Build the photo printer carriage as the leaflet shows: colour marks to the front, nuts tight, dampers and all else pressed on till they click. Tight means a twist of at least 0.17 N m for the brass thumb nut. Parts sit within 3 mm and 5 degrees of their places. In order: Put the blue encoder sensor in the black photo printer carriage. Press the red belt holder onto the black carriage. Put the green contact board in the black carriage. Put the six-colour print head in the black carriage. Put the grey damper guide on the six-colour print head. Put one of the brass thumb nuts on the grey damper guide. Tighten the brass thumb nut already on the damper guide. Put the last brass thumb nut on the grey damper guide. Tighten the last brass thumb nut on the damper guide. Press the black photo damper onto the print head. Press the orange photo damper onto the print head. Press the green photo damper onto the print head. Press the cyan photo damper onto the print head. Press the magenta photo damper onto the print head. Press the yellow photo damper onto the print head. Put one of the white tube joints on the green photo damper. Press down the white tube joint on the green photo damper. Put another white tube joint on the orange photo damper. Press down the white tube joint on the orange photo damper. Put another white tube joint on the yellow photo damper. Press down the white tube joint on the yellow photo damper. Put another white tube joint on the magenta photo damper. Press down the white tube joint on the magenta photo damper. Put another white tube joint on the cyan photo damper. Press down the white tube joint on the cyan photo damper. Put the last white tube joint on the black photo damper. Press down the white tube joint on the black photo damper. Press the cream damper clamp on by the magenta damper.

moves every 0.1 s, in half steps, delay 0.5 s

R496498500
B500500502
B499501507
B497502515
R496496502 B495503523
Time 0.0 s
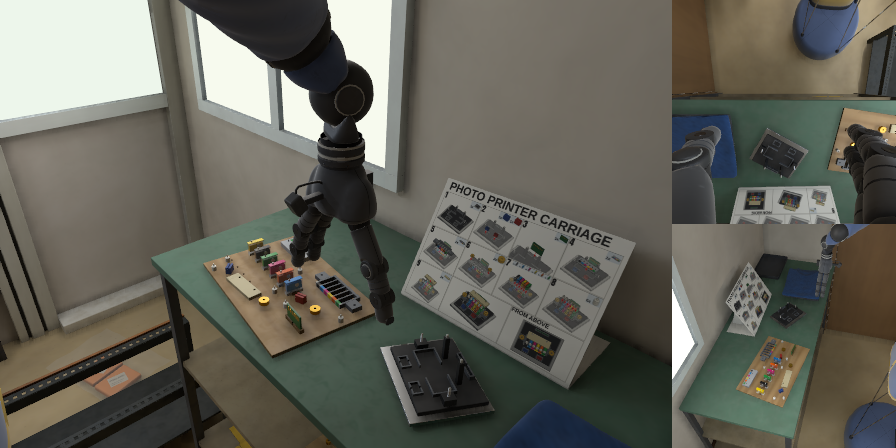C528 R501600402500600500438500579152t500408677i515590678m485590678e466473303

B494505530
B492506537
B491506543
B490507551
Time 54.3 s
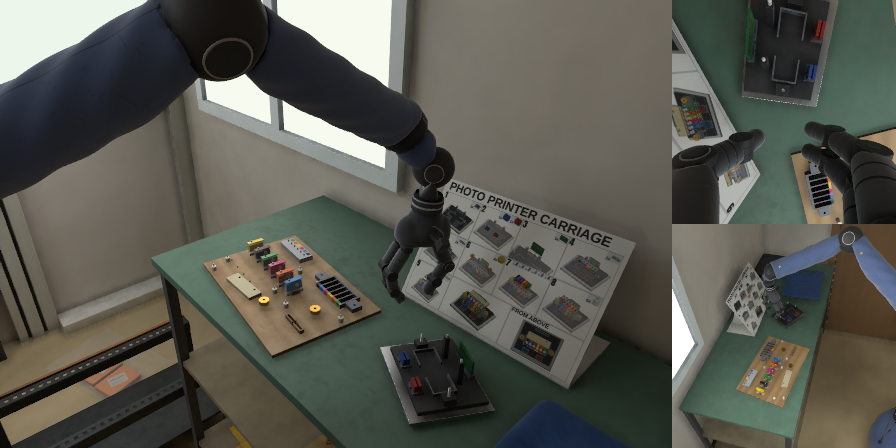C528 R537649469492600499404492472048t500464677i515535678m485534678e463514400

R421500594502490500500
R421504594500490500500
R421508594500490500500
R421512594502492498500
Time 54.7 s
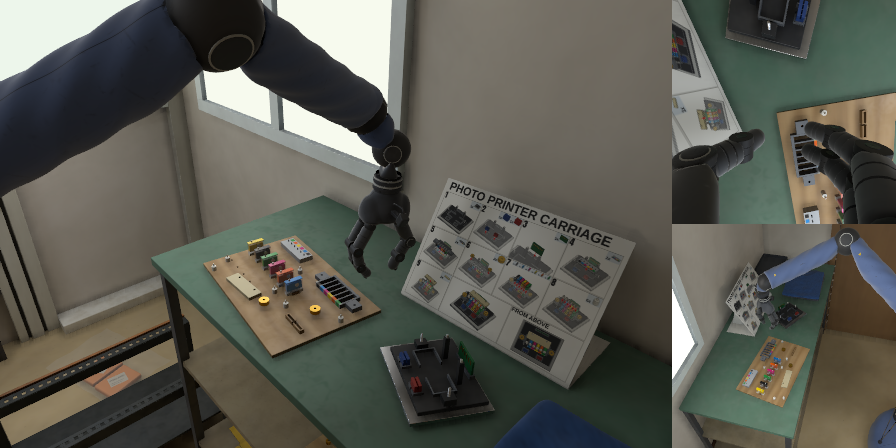C528 R520648490493600498406493465048t500464677i515535678m485534678e462514408

R423512592502492498500
R425516588502492500500
R430520584502492500500
R434526576502492500500
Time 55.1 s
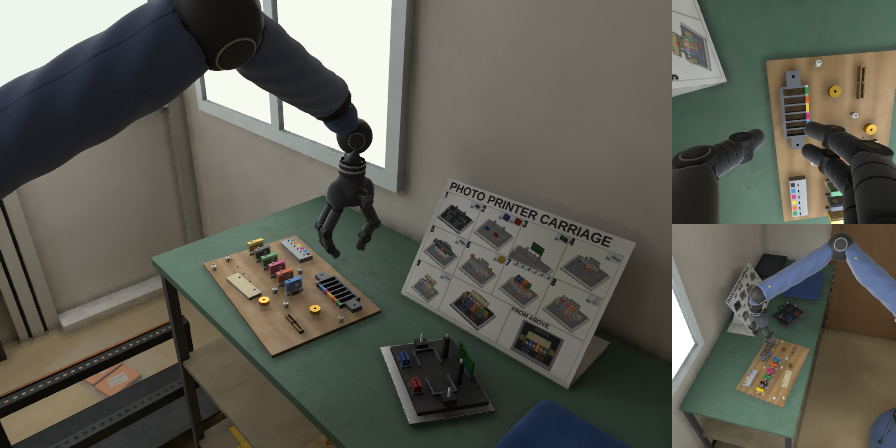C528 R503648511494600498409494458048t500464677i515535678m485534678e460516420

R444530564502492500500
R455534551502494500500
R467536535502496498500
R481536517
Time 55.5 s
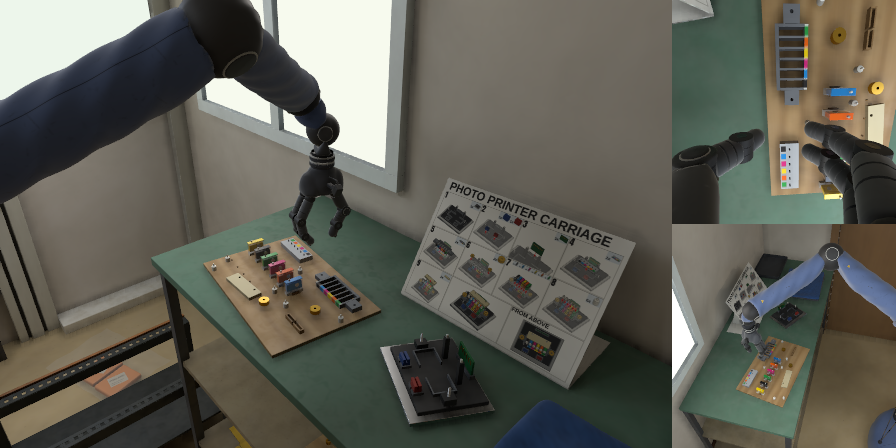C528 R486652532496600498412495453048t500464677i515535678m485534678e457522435

R492528504
R498514498
hold
R498496498502500500500
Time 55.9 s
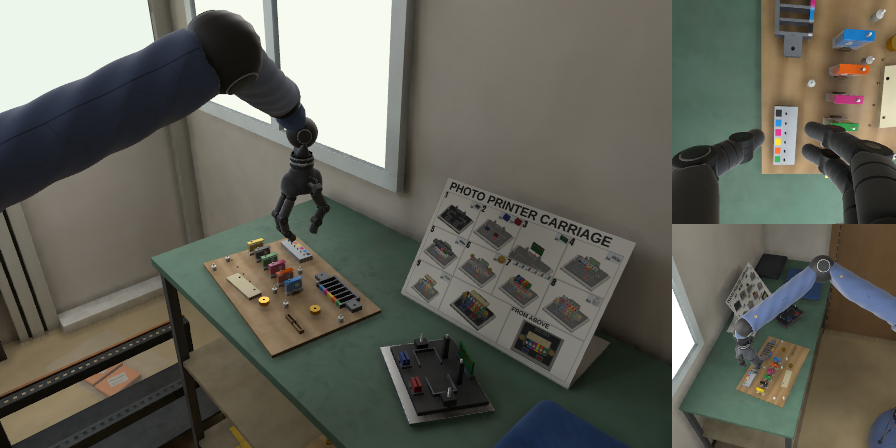C528 R474659548496600497415495448048t500464677i515535678m485534678e455531448

hold
hold
hold
hold
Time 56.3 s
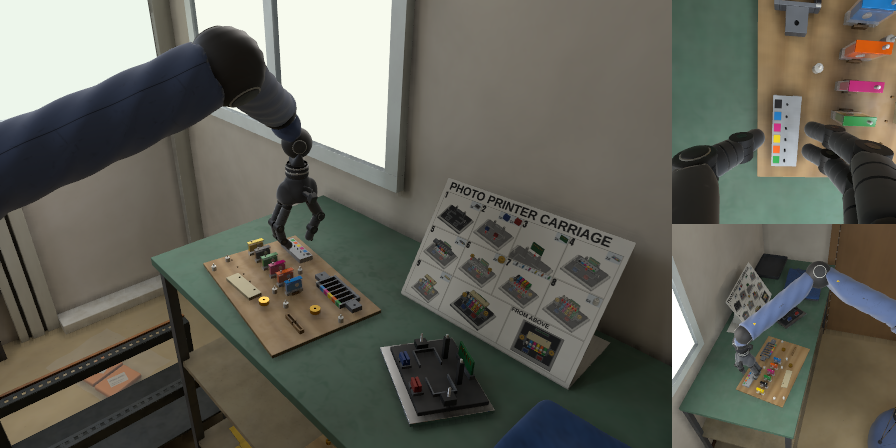C528 R472666550497600498415496447048t500464677i515535678m485534678e455536451

R500494494
R500494492
hold
hold
hold
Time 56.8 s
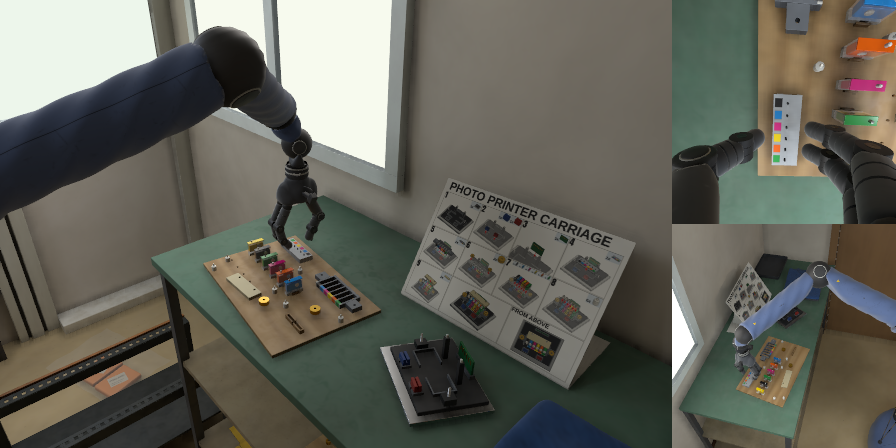C528 R472666551496600499415496447048t500464677i515535678m485534678e455536450

R492512498
R488526500500498500500
R492530498
R496524498
R498510496
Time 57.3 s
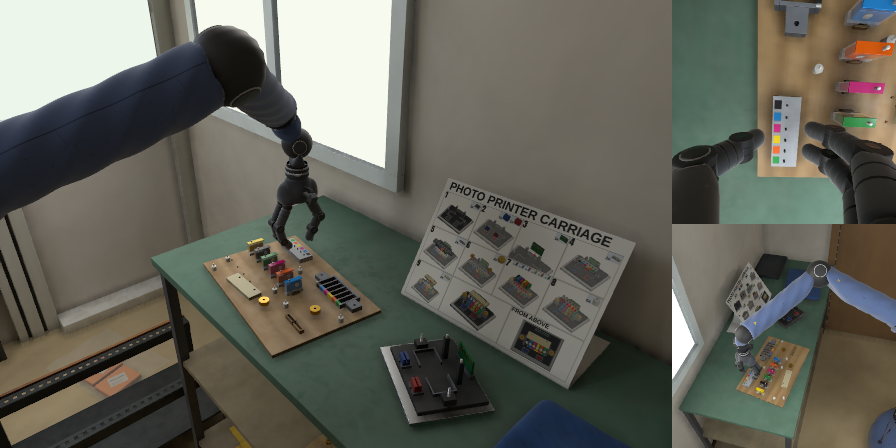C528 R472666550496600499415496447048t500464677i515535678m485534678e456535450

hold
R498496496
hold
hold
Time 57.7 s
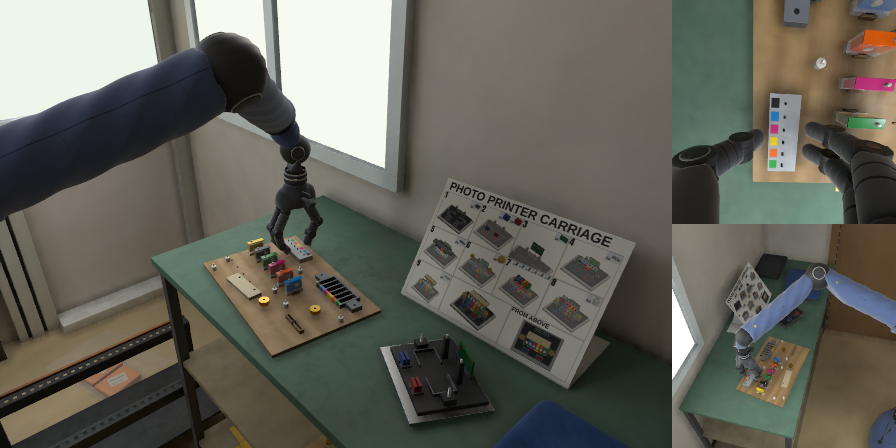C528 R470671550496600498416496446048t500464677i515535678m485534678e456538451

hold
Rt500505500i500492500m500495500
Ri500490500
Rt500505500i500495500
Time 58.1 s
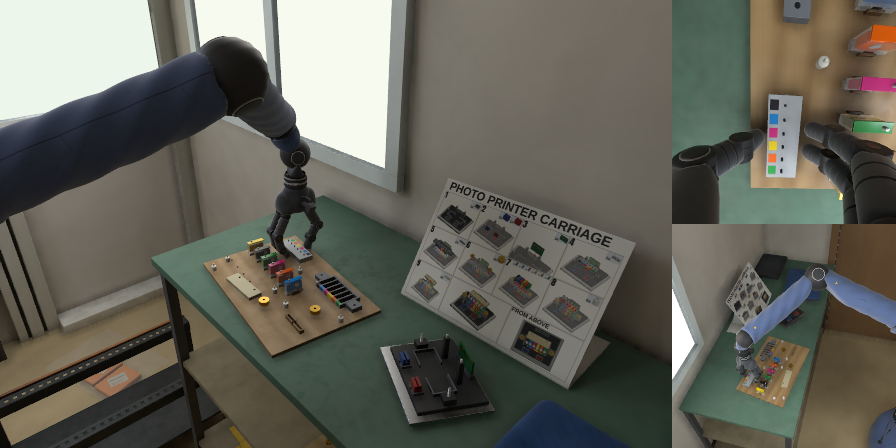C528 R470673550496600498416496446048t500464677i515535678m485534678e456539451

Rt500501500i500500501m500496500
Ri500501500m500496500
Rt500504499i500497499m500498500
Rt500513496i500490497m500493498
Rt500521493i500484495m500487496
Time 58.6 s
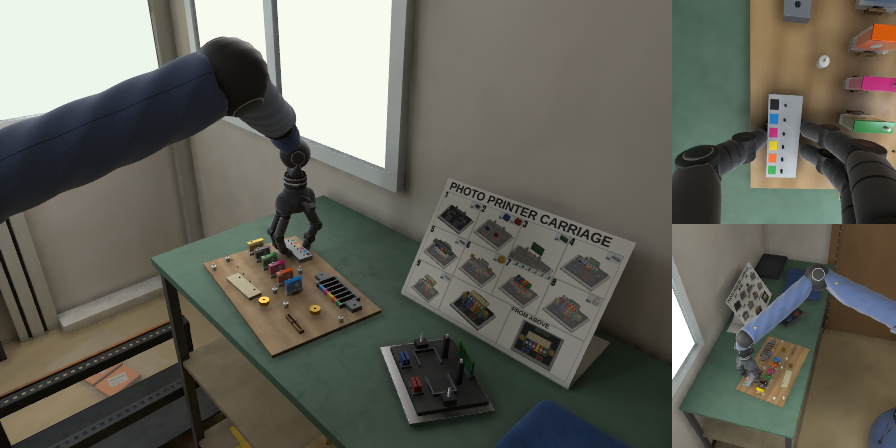C528 R470673550496600498416496446039t500468677i515528678m485530678e456540451

Rt500522492i500482495m500484495
Rt500522492m500483494
hold
Rt500521493m500483495
Ri500482494
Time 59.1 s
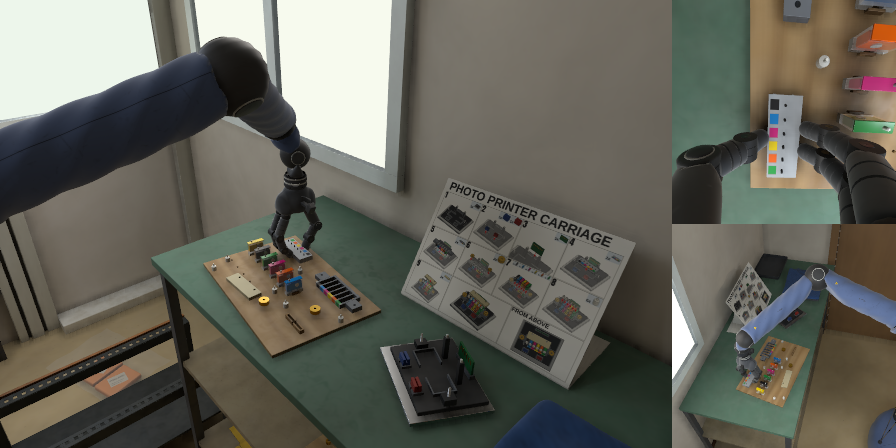C528 R470673550496600498416496446035t500470676i515528678m485528678e456540451

R500484496500502500500
R500462496500504500500
R504440488500516500500
R513428476500536500500
R523424461500552500500e505466466
R532428445498560500500e495442462
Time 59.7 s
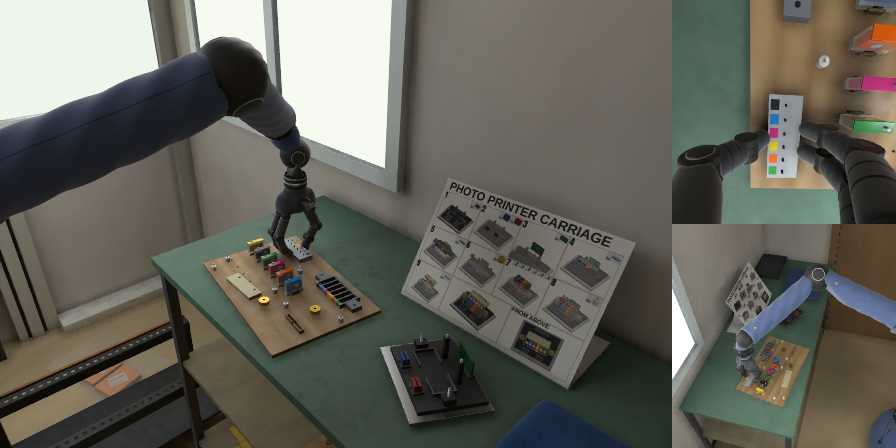C528 R470673550496600498416496446034t500471676i515527678m485528678e456540451

R540436433498562500500e487428462
R544446427500564502500e487430458
R546454423500564502500e502458446
R548462423500562500500e518486438
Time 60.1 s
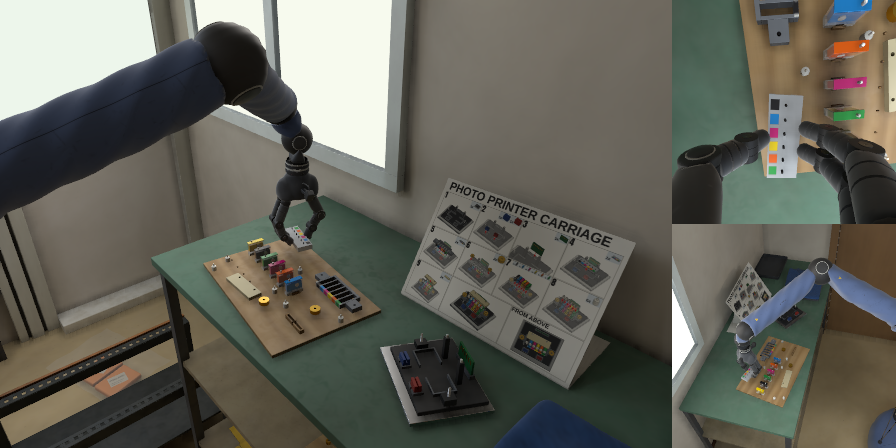C528 R473660547496600499407496464034t500471676i515527678m485528678e457534446

R550468421500562500500
R550472419498562502500
R548476417498562502500
R550478417500564500500
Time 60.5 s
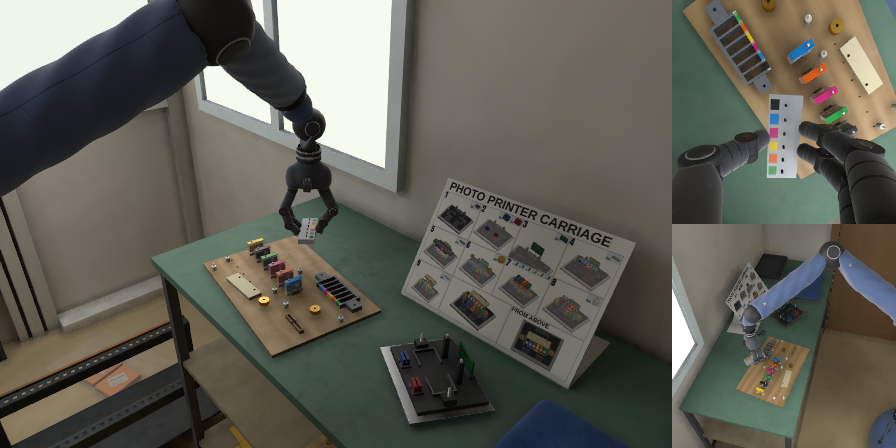C528 R482648533496600501401496511034t500471676i515527678m485528678e455517434

R550482415500564500500
R552486415498562500500
R552490417498564500500
R552492417500564500500
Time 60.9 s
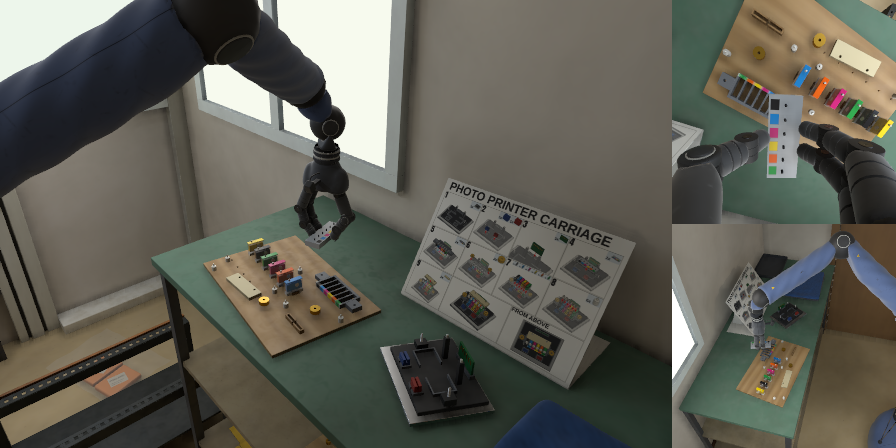C528 R493642515495600503417495556034t500471676i515527678m485528678e459513417

R550494415500564500500
R550496415500564500500
R550500419498562500500
R552502417498562500500
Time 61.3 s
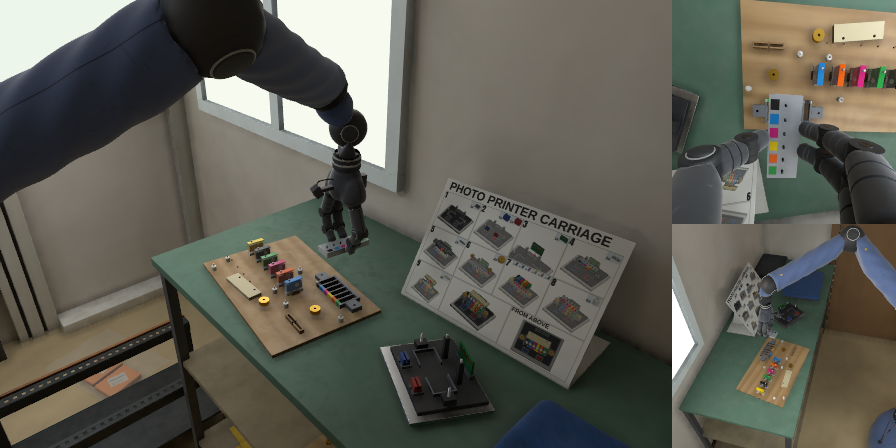C528 R504640497497600505453494588034t500471676i515527678m485528678e463514399

R550506419500564498500
R550510417500564498500
R548514419500562498500
R550518421500564498500
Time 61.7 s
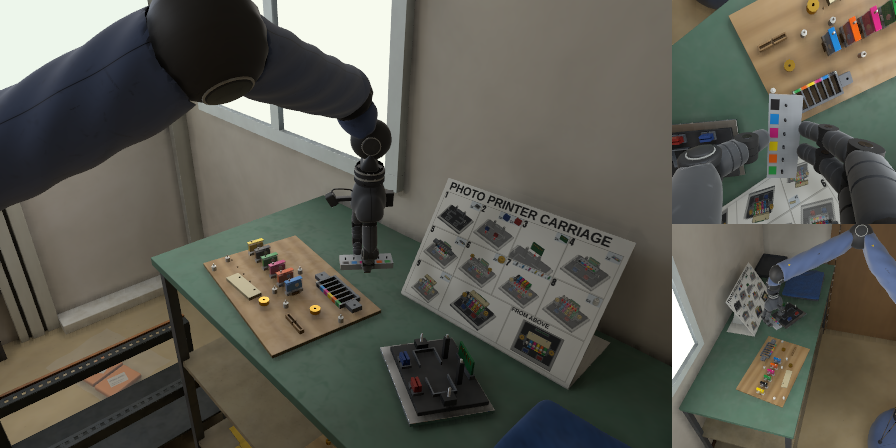C528 R516640479499600507501493600034t500471676i515527678m485528678e466516382

R548524423500564500500
R546530425498564498500
R544538429498562498500
R538548439500560498500
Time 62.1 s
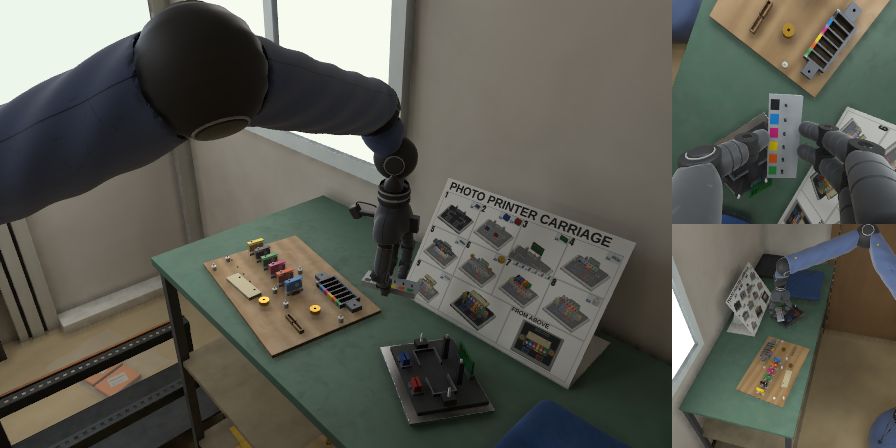C528 R528642460502600506547494588034t500471676i515527678m485528678e467521368

R529554451500554498500
R519556467500544498500
R509550482498528498500
R502542494498512498500
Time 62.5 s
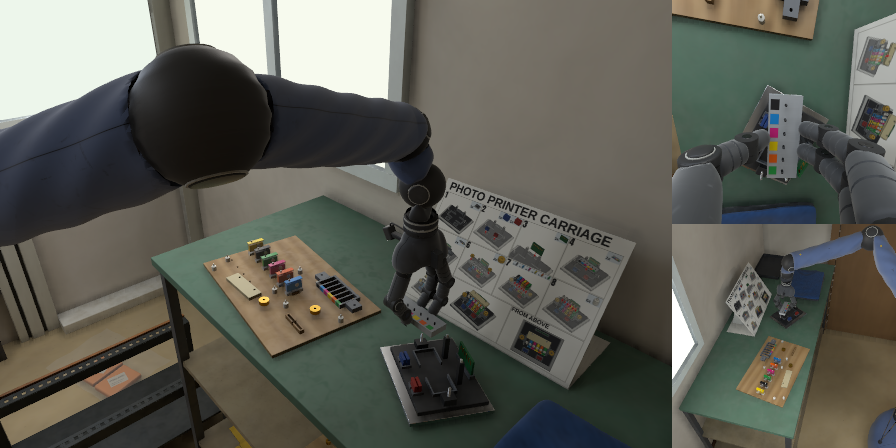C528 R539649443504600505583494555034t500471676i515527678m485528678e469529358

R498530500
hold
hold
hold
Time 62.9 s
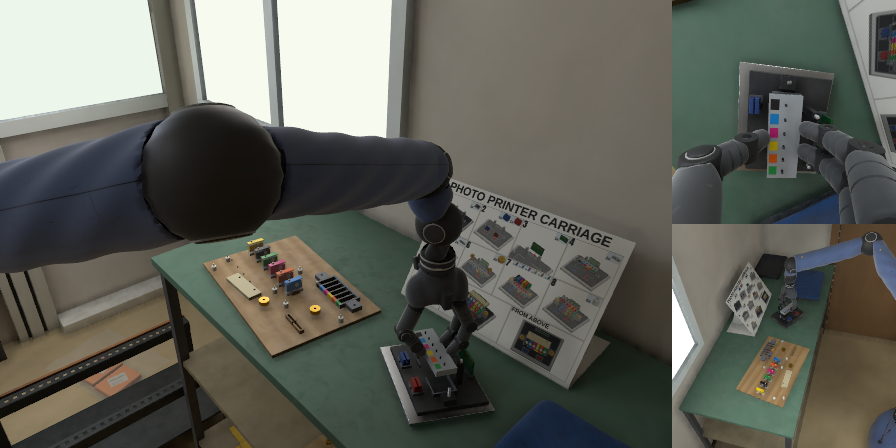C528 R545662433506600503598494521034t500471676i515527678m485528678e471539352

hold
hold
hold
R496498504
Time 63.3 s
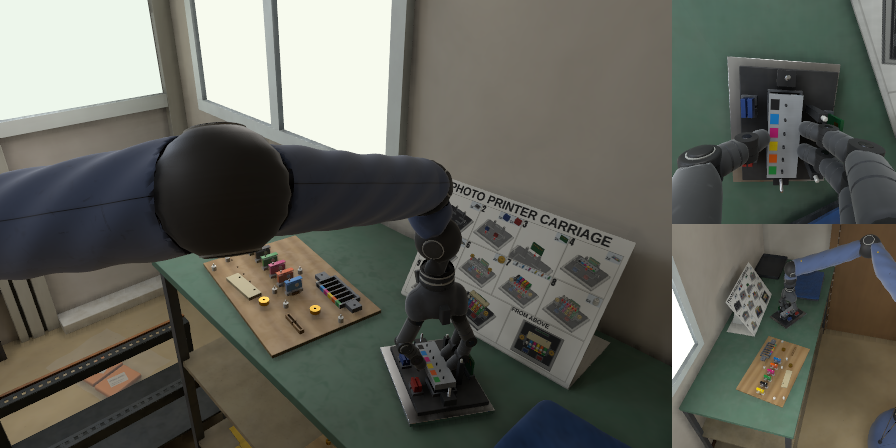C528 R546668433506600502598493518034t500471676i515527678m485528678e473543352

R496498506
hold
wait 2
R498500498496500506500
R500504496494500512500
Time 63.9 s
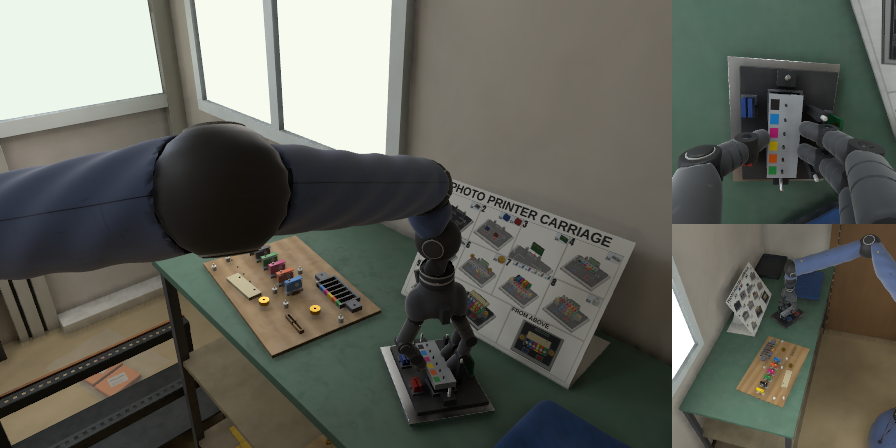C528 R545668433507600502598493518034t500471676i515527678m485528678e473543353

R500506500496500510500
R498506502
R498502504
R500498506
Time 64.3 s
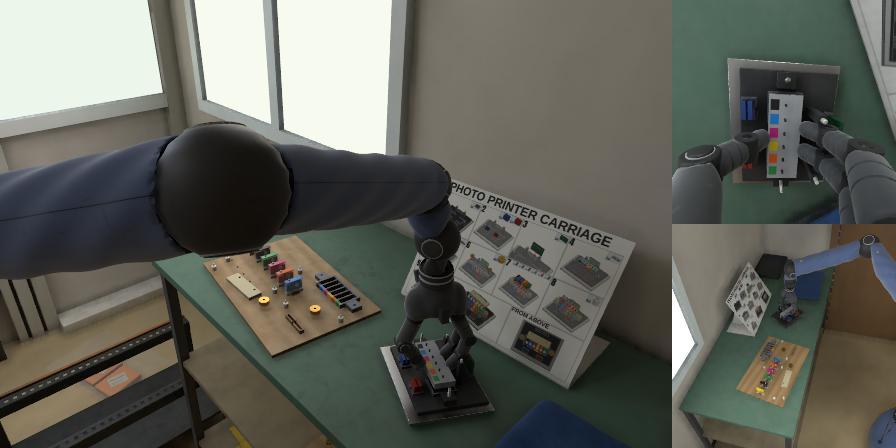C528 R545668433506600502598494518034t500471676i515527678m485528678e473543353

R500498506502500496500
R496500502504500492500m500482494
R494502500504500492500
R494504498504500494500
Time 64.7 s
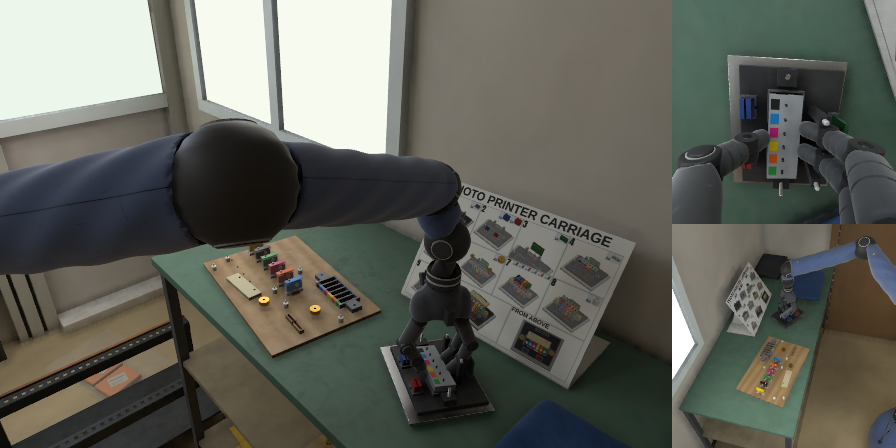C528 R546670433500600499598500518034t500471676i515528678m485528678e474544358

R496506500502500496500
R498504500
hold
R496500500
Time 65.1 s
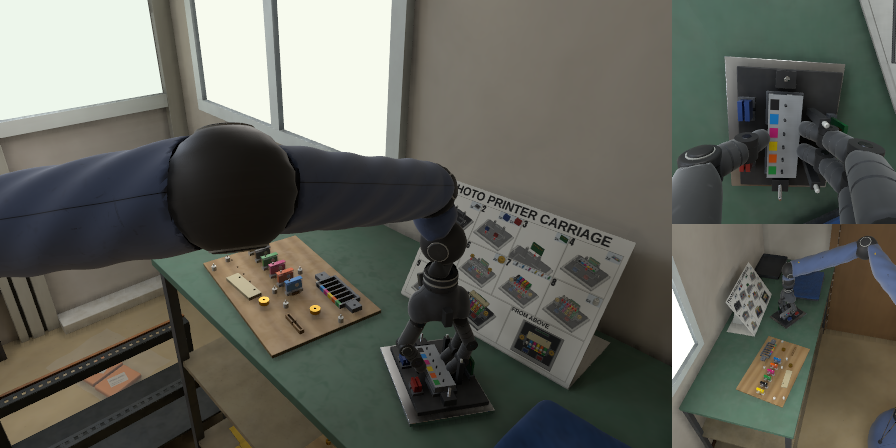C528 R546671434504600501598496518034t500471676i515527678m485527678e474545356

R496498500
hold
hold
Rt500511497i500491497m500491497
R498500500t500499500i500499500m500499500
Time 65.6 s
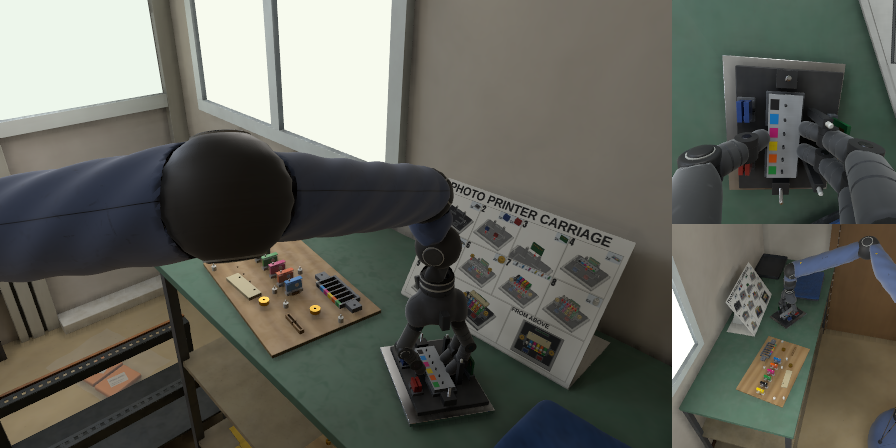C528 R546672434506600502598494518034t500471676i515527678m485527678e474546354

Rt500498500i500501500m500501500
Rt500497500i500502500m500502500
Rt500497500i500502500m500502500
Ri500502500m500502500
hold
Rt500497501
hold
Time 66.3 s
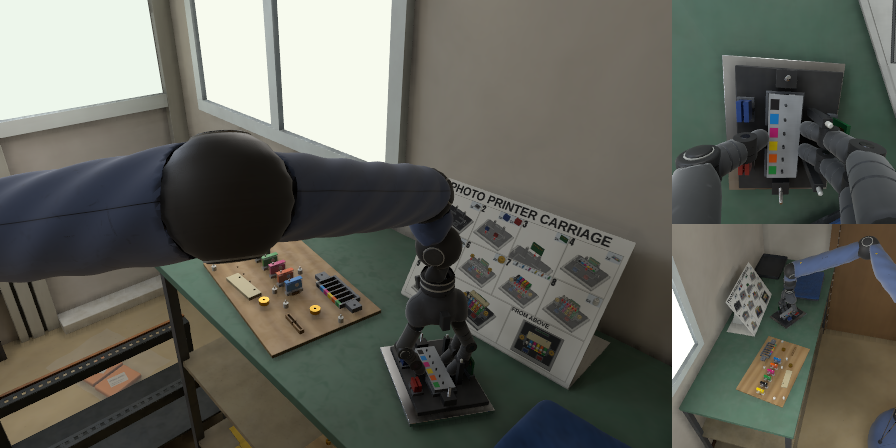C528 R546672434506600502598494518037t500469676i515529678m485529678e474546354

hold
R496476502t500488501i500509500m500508500
R494450504500496500500t500476501i500518500m500517500
R490426510500480500500t500475500i500524500m500524500
R483414518500462500500t500476500i500526500m500527500
R471408539498448502500t500477500i500526499m500527500
R458408559498440502500t500476500i500527499m500525500
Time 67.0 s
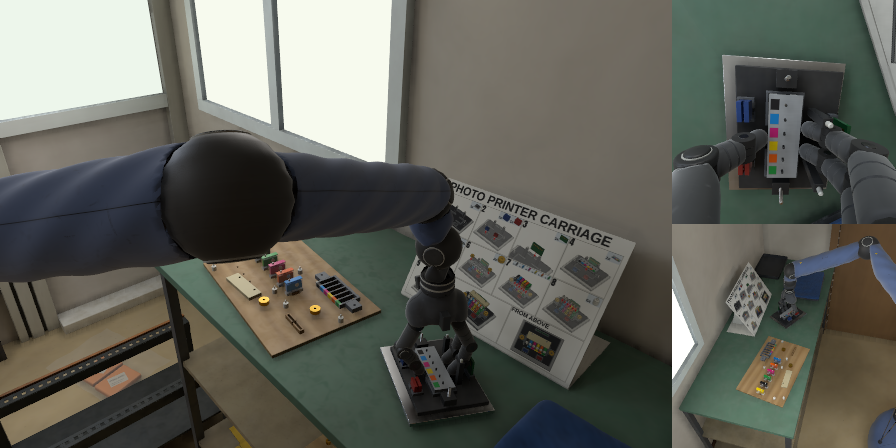C528 R546671433506600502598494518042t500467676i515531678m485531678e474546354

R446424576498438504500t500475499i500526499m500526499
R439438586498438504500t500485500i500517500m500517500
R435454594498436502500t500493500m500509499
R429468600498436502500t500498500i500502500
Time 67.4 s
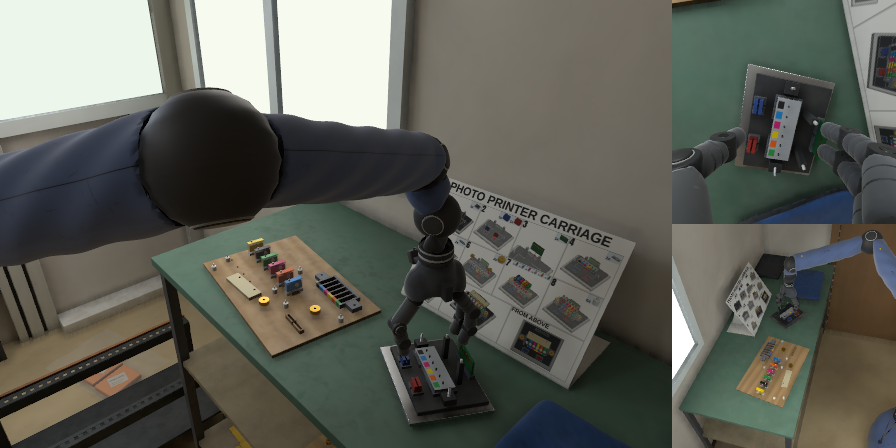C528 R543655437505600504593494537101t500437677i515560679m485560679e471536353

R429484600498438502500m500501500
R427498602498438502500
R429510600498436502500
R429524600498436500500
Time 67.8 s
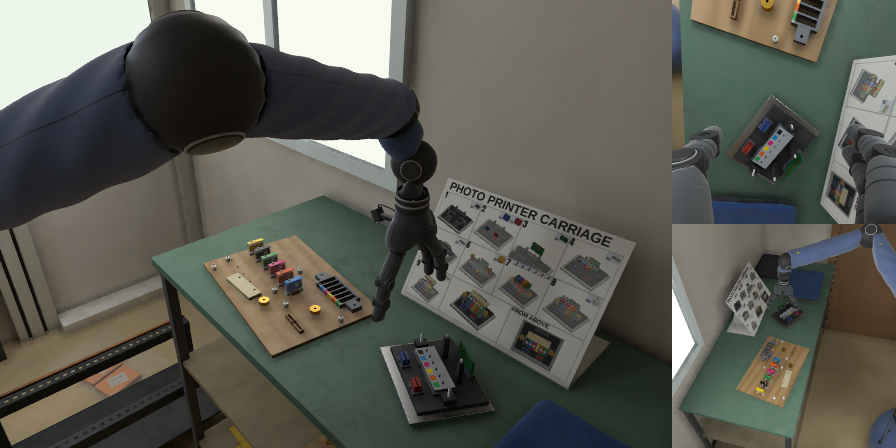C528 R532639454502600504565496576152t500410677i515590678m485589678e467523363

R433540594500438500500
R438554584500440500500
R450566569500444500500
R461572551500450500500
